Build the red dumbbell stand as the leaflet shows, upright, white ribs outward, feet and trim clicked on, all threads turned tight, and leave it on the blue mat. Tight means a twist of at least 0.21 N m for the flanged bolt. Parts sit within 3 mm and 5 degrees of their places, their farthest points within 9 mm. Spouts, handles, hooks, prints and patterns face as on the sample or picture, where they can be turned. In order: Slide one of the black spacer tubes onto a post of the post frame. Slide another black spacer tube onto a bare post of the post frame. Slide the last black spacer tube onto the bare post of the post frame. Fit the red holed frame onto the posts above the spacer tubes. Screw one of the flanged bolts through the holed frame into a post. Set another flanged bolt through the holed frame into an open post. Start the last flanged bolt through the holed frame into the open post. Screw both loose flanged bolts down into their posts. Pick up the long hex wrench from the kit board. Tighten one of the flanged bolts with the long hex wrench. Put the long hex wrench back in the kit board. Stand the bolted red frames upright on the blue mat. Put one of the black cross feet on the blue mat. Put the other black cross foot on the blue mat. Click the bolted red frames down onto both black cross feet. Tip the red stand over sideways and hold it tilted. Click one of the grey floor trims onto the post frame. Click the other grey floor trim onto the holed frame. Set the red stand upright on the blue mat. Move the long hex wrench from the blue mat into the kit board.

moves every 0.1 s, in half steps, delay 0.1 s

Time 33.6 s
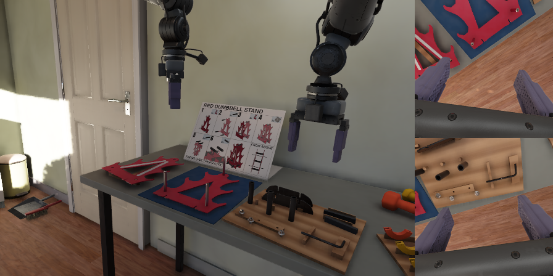C514 R565545400500600502575502434094e547452332 L476526450501600499519499402094e418428484

hold
B504498500
B513493500
B525487500
B537482500
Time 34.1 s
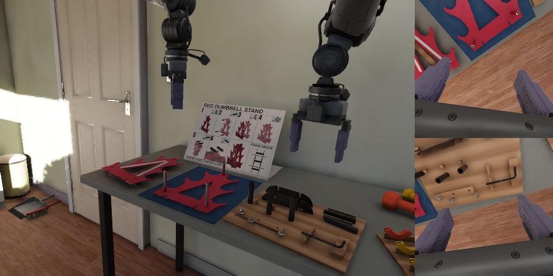C514 R570546403500600502575502434094e552452335 L481526452501600499519499402094e423428487

B546477500
B551474500
B553473500
B551475500
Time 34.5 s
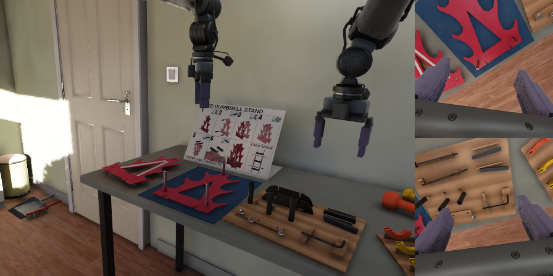C514 R592545416500600503575501434094e573452348 L502526465501600499519499402094e444428499

B546477500
B538481500
B527486500
B515492500
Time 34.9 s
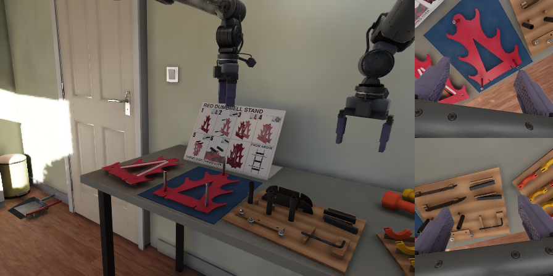C514 R609545426500600503575502434094e590452358 L520525475501600499519499402094e461428509

hold
hold
hold
hold
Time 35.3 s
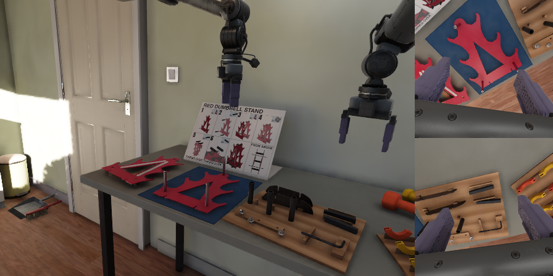C514 R609546426500600502575502434094e591452358 L520526475501600499518499402094e462428510

hold
hold
hold
R500508500e500510500 L500508500e500510500
R500524500e500524500 L500524500e500524500
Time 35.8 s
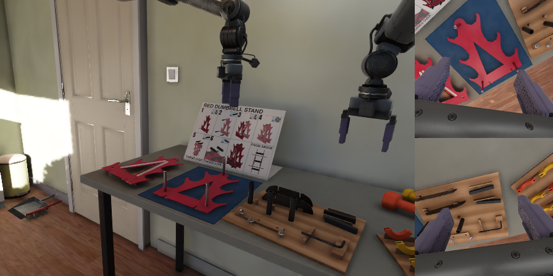C514 R610546426500600503575502434094e591453358 L520526476501600499519499402094e462428510

R499538498e500536500 L499536498e500536500
R500536500e500538500 L500536500e500538500
R500526500e500530500 L500528500e500528500
R500512500
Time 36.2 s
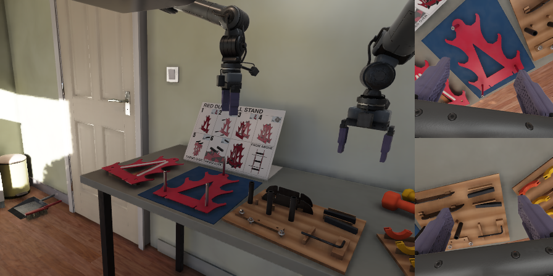C514 R609554426500600502575502434094e591460358 L520534475501600499519499402094e462436510

hold
R501500502
L500502500
L500502500
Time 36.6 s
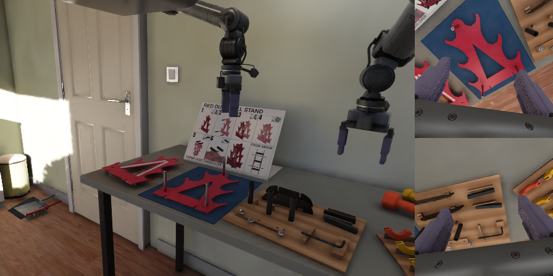C514 R609554426500600502575502434094e591461358 L520534476501600499519499402094e462436510

R500500500500500500460 L498502501500500500460
R491504501502498499460 L492504502500500500460
R479506503503494498460 L480508505501498497460
R462512507508490498500 L457516510501496495500
R444518512511486496460 L439522516503494493500
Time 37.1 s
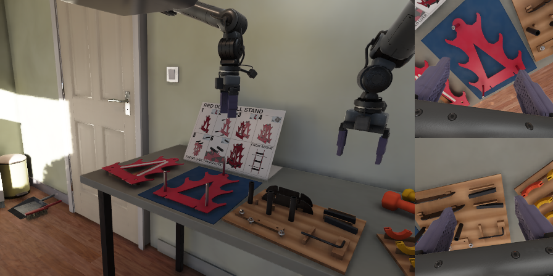C514 R606555427501600505577502437071e590461356 L517535476502600500520499402092e457437513

R425524515513480494470 L422528521504492491468
R413528518516476492500 L411534523504490491500
R405530520519474493500 L407536523504490491500
R404530518519474493500 L408534522503490489500
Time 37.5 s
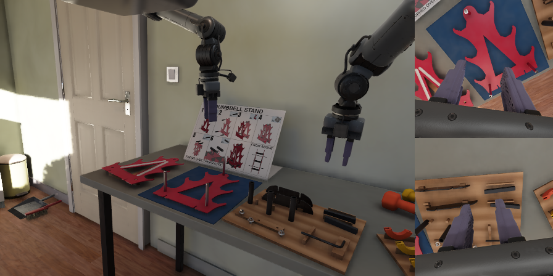C514 R589560430504599516587504450034e588462351 L499542481509600503526501403052e439441521

R405528520519474493500 L407534523503490489500
R400528520519474493500 L406534526505490490500
R403528521521474492500 L405534525505492490500e390512510
R405528520520474490500 L407534523504492491500
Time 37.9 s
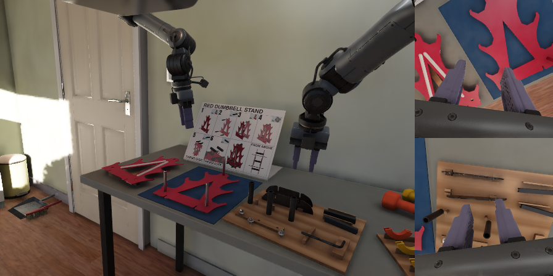C514 R568567435505595531595505469034e584467347 L479550487517598508533502406052e415445525

R405528520518476491500 L408534525503490489500e360518489
R405526520519476493500 L408534525504490488500e339528469
R419524516517478494500 L405536525505490490500e336526452
R436518510513484494500 L407534523505490490500e355510442
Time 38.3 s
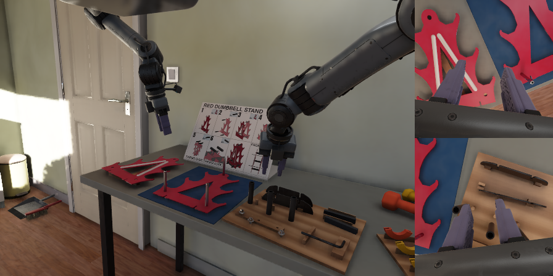C514 R547573439503590544599502488034e578476346 L458557492524596512540502408052e382450519

R459512509509488495500 L411534526504492488500e369500434
R476506507505492497500 L407534528504492488500e391492435
R489504502 L406534526504490488500e408488436
L411532526504490488500
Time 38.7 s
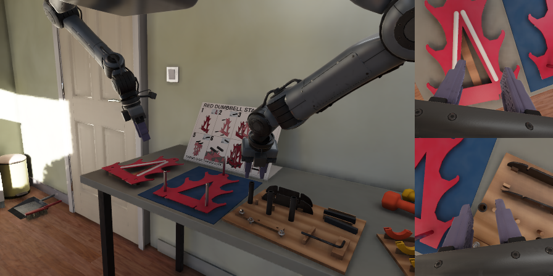C514 R538575441502587549600500496034e575480346 L437565498530594517547501412052e358449505

R500500500 L420528522504492491500
L434522519505494492500
L454516513503496493500
L473512505e486500485
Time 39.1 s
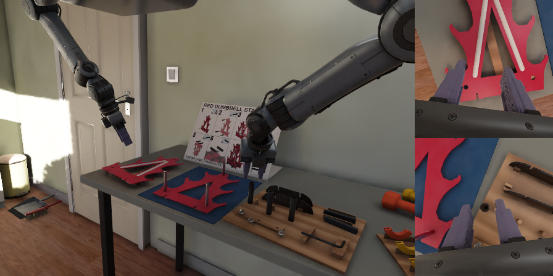C514 R538575441502587550600500496034e575480346 L420570502535591522552501415052e350446499

R500500500 L489506504501498497500
hold
L503500501500500500500
hold
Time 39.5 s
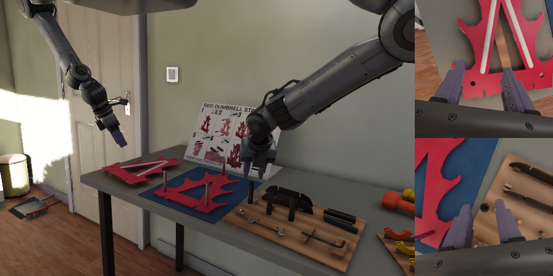C514 R538575441502587550600500496034e575480346 L418572503536590522553500415052e349446498

hold
R499512503
R499526505
R501540509
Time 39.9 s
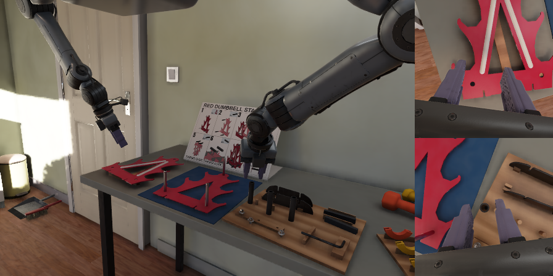C514 R538577441502587549600500496034e574481347 L418572503536591522553500415052e349446498

R500550512503500501500
R501544509
R500530504500500500500
R502514503
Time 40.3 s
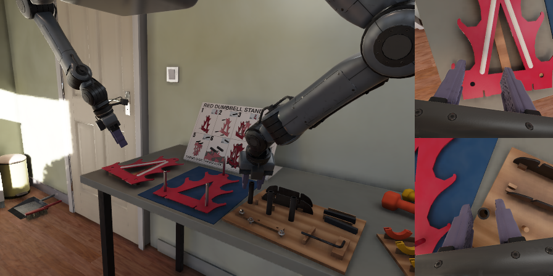C514 R538586443502586550600500496034e570486350 L418571503536591522553500415052e349446498

R501504502
hold
hold
R500500500
R500500500500500500478
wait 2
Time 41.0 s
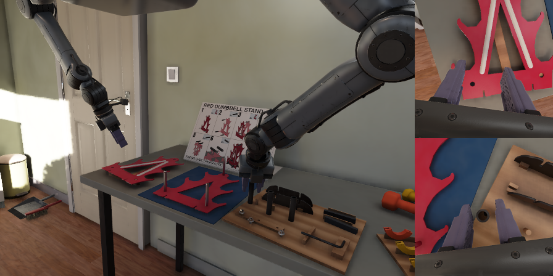C514 R538588443502586550600500496034e570487350 L418572503536591522553500415052e349446498

hold
hold
hold
R500498500
R500490500
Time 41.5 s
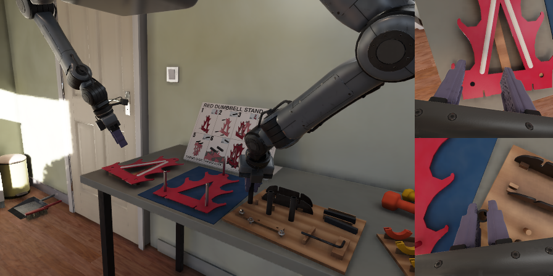C514 R538588443502586550600500496015e570487350 L418572503536591522553500415052e349446498

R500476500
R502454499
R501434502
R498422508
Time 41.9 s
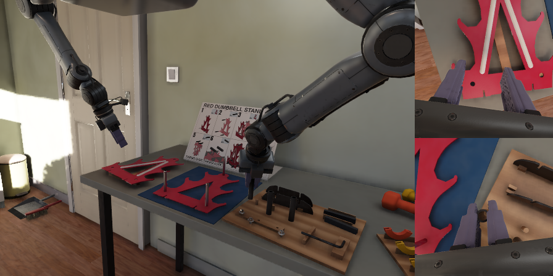C514 R538580443502586550600500496015e574482348 L418572503536591522553500415052e349446498

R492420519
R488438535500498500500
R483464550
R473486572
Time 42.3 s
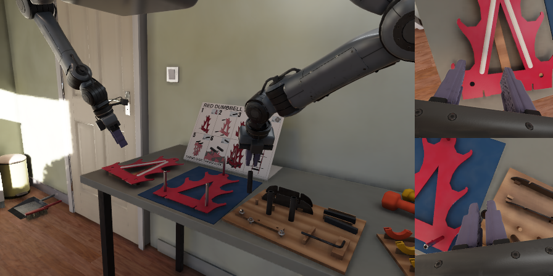C514 R536565449502586550600500497012e576481351 L418572503536591522553500415052e349446498

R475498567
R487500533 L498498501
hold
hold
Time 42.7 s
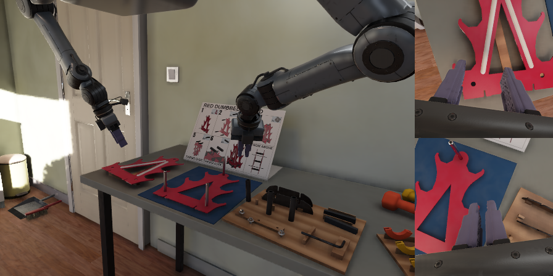C514 R532564459502586550600500497012e574486358 L418571503536591522553500415052e349446498

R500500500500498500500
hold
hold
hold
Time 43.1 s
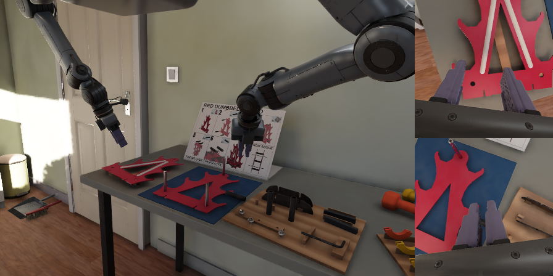C514 R533564459501587550600500498012e574486358 L418571503536591522553500415052e349446498

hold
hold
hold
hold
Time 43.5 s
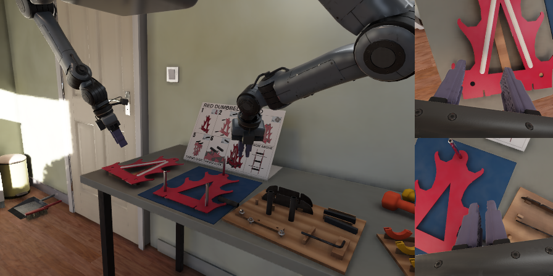C514 R533564459501587550600500498012e574486358 L418571503536591522553500415052e349446498

hold
hold
R499502498500506504516
R497504495499514510500
R495506491497526523500
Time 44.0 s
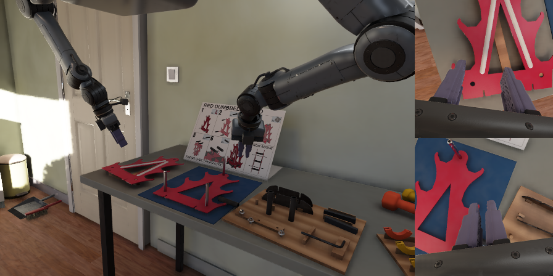C514 R532564459501587550600504493012e573486357 L418571503536591522553500415052e349446498

R493510488496540533500
R491514482493554542500
R487518478490562550500
R486522473488564554500
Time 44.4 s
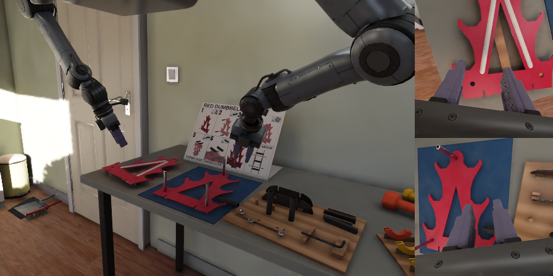C514 R530567455492588547584532456028e570488353 L418571503536591522553500415052e349446498

R484526470484562554500
R481528465477562556500
R482530462474562558500
R482530462470560555500
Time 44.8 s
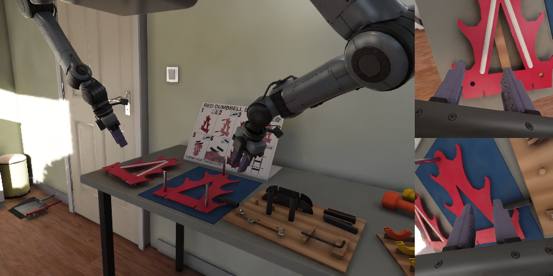C514 R527574447475588541535548419028e566490349 L418571503536591522553500415052e349446498

R483530464468560552500
R485532472467562546500
R489536478465564542500
R492536486466566537500
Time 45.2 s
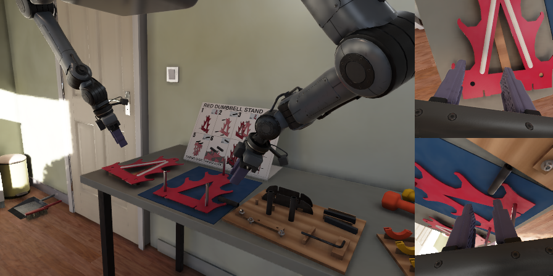C514 R523581441461585535478528407028e561493348 L418571503536591522553500415052e349446498

R496536493467566531500
R497532495472554524500
R500524500480538517500
R501516502491522508500
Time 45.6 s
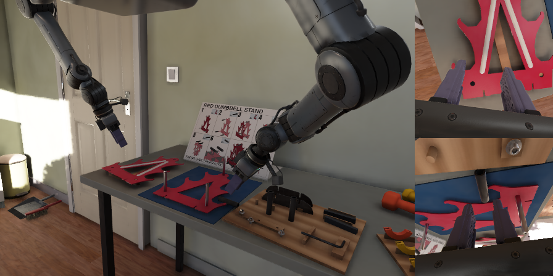C514 R523588440459585534439501421028e554498348 L418571503536591522553500415052e349446498

R500510500
R499506498499500498500
hold
hold
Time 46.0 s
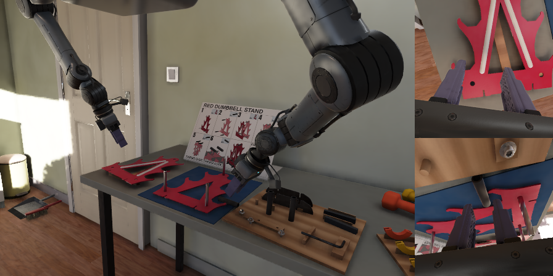C514 R523589440460585534436500423028e553498348 L418571503536591522553500415052e349446498

hold
R500512500
R500524500
R498532501
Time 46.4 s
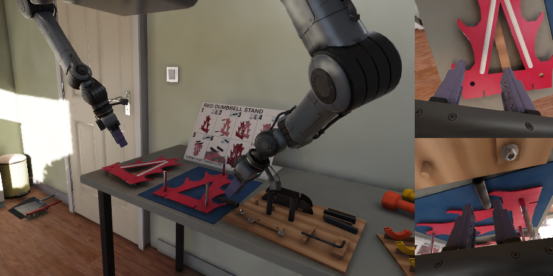C514 R523592440459585534436500423028e553499349 L418571503536591522553500415052e349446498

R500534500
R500526500
R500516500
R500508500
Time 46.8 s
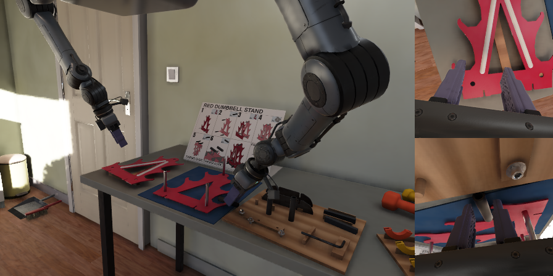C514 R522598440459585534436500423028e551500351 L418571503536591522553500415052e349446498

hold
hold
R500500500500500500482
hold
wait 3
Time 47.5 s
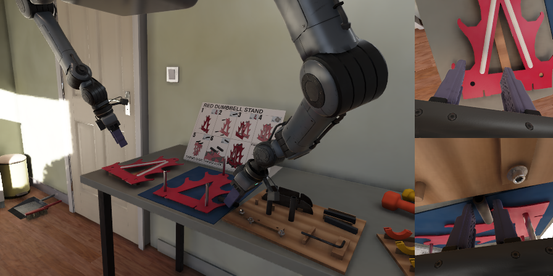C514 R522598440459585534436500423020e551501352 L418571503536591522553500415052e349446498

hold
hold
R500490500500500500495
R500476500
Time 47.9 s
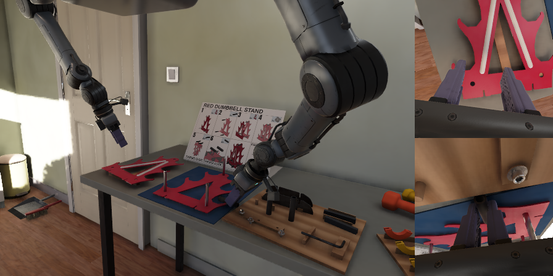C514 R522597440459585534436500423015e551500351 L418571503536591522553500415052e349446498

R502458499
R502440499
R500428500
R500426500
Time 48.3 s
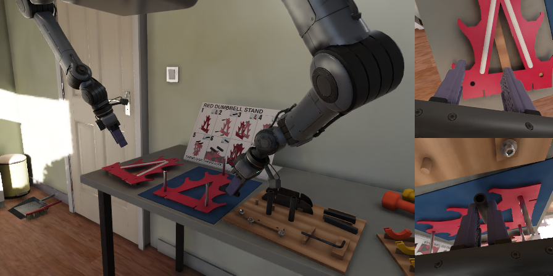C514 R523585440460585534436501423015e555497347 L418571503536591522553500415052e349446498

R500428500
R501434502e513486490
R500452500
R498472501
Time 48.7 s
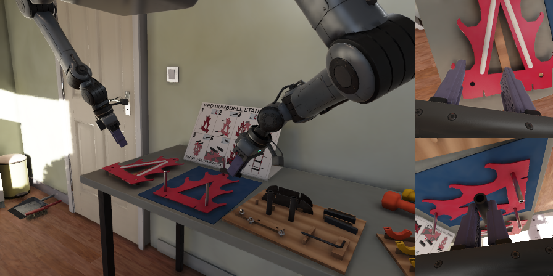C514 R523571440460585534436500423015e558493344 L418571503536591522553500415052e349446498

R498486501
hold
R500500500
hold
hold
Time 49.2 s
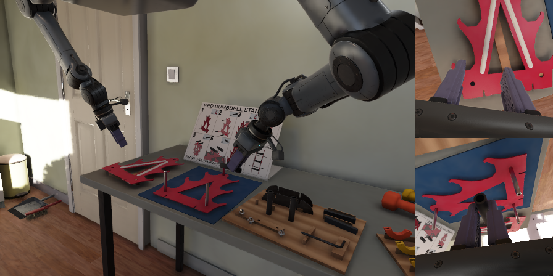C514 R522569440460585534436500423015e559493344 L418571503536591522553500415052e349446498

R499500503503494498500
R500500507509486495500
R499498514519472489500
R498498520528460481500
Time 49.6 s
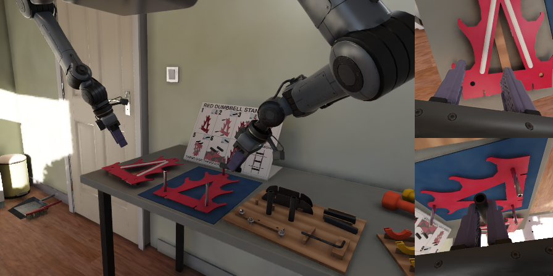C514 R522569441459584535446509416015e559493345 L418571503536591522553500415052e349446498

R498498524536448474500
R498498532542440470500
R496498540547438465500
R495498545550440463500
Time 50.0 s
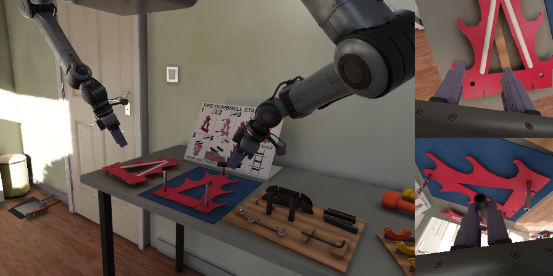C514 R522569448461581544491544411015e562492347 L418571503536591522553500415052e349446498

R493498551551444460500
R495496557553446456500
R494494560553446452500
R495494561552450450500
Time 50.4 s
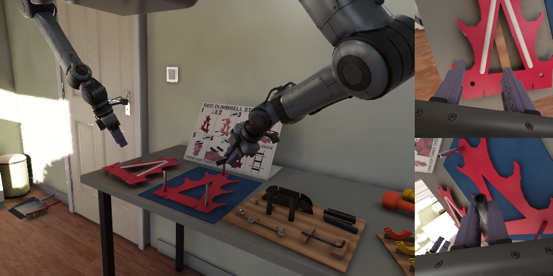C514 R520568461465573558544568441015e562493350 L418571503536591522553500415052e349446498

R495494561550452447500
R495494557548452443500
R494496552547454442500
R496496547543456439500
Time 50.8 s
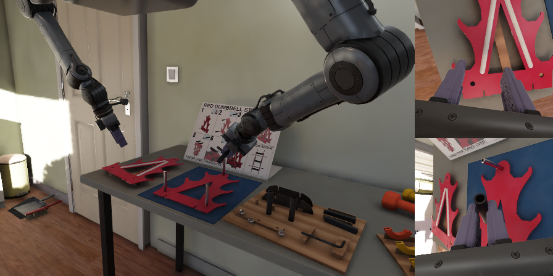C514 R519567474470563572584553488015e561496356 L418571503536591522553500415052e349446498

R496496540539456437500
R497496534536458439500
R498496527530468449500
R498498520521478462500
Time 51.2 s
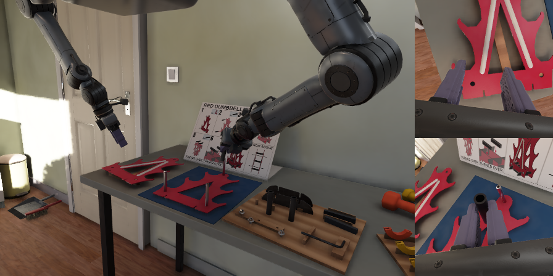C514 R518566481474555579596510524015e562497362 L418571503536591522553500415052e349446498

R497500511511488479500
R500498507
hold
hold
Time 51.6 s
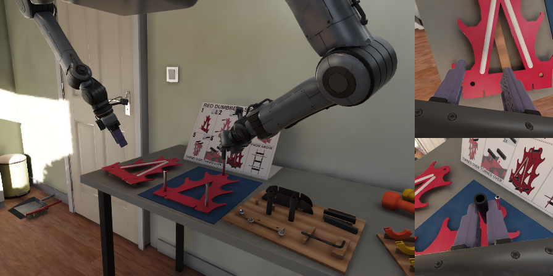C514 R518566483475553581595500530015e562497363 L418571503536591522553500415052e349446498

R500500500
hold
R501500502
R502500511
R502502522
R505504539
